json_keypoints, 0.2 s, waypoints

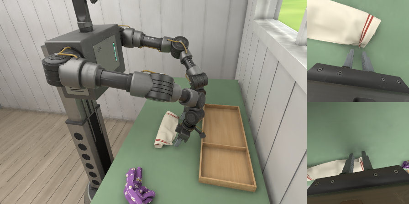R 482 -70 21, -41 0 -91, 0 -100 0, 24. L 481 165 23, -41 0 -91, 0 100 0, 24. Base. Camera 599 -807 746, -26 81 -53, 96 26 -7
{"right": {"points": [530.8, -70.0, 130.9, 481.8, -47.7, 21.4, 481.7, -91.6, 21.3]}, "left": {"points": [530.1, 165.0, 132.2, 481.3, 186.7, 22.6, 481.3, 143.0, 22.7]}, "base": [0.0, 0.0, 0.000]}

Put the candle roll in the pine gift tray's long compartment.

{"right": {"points": [518.6, -82.2, 175.4, 493.9, -57.2, 58.0, 493.4, -107.2, 58.1]}, "left": {"points": [516.5, 162.0, 173.2, 489.4, 190.4, 56.1, 493.2, 131.9, 55.7]}}
